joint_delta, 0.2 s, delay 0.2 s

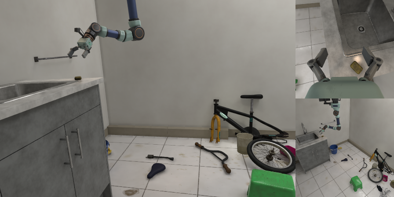R joints 5 -13 115 22 -58 144, 427 37 1056, 71 26 -65, 42 -90 9, 96. Torso joints 491. Base. Camera 913 1292 1072, -60 -76 -22, -77 63 -7

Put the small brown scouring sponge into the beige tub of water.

R502500500504499497500 B493395593
